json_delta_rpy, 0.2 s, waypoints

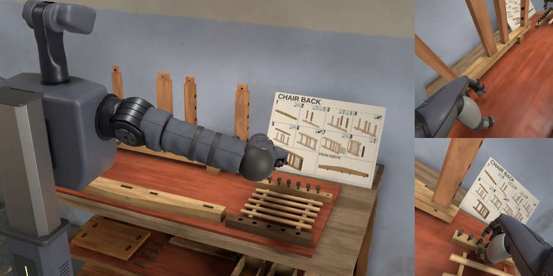R 553 -456 102, 21 0 -98, 97 -14 21, 14, tips 15 26 124, 15 67 125, 6 44 74, -10 40 66, -21 39 59. L 485 193 91, -11 -23 -97, -91 42 0, 55, tips 15 -12 125, 23 -81 126, 6 -82 126, -10 -41 66, -21 -39 60. Base. Camera -985 -917 1000, 82 38 -43, 41 -91 -1

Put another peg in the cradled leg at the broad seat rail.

{"right": {"position": {"x": 0.3, "y": -52.0, "z": 4.1}, "rotation": {"roll": 4.8, "pitch": 3.1, "yaw": -6.4}, "thumb": {"thumb_x": 0.0, "thumb_y": 0.1, "thumb_z": 0.0}, "index": {"index_x": 0.1, "index_y": 0.3, "index_z": 0.6}, "middle": {"middle_x": -0.1, "middle_y": 0.1, "middle_z": -0.4}, "ring": {"ring_x": 0.0, "ring_y": 0.1, "ring_z": 0.2}, "little": {"little_x": 0.5, "little_y": 0.4, "little_z": -0.3}}, "left": {"position": {"x": 0.0, "y": 0.1, "z": 0.2}, "rotation": {"roll": 0.0, "pitch": 0.0, "yaw": 0.1}, "thumb": {"thumb_x": 0.1, "thumb_y": -0.1, "thumb_z": 0.0}, "middle": {"middle_x": 0.0, "middle_y": 0.1, "middle_z": 0.0}, "ring": {"ring_x": 0.0, "ring_y": 0.0, "ring_z": 0.2}, "little": {"little_x": 0.4, "little_y": 0.0, "little_z": -0.1}}, "base": {"forward": 0.2, "left": 0.0, "turn_left": 0.0}}
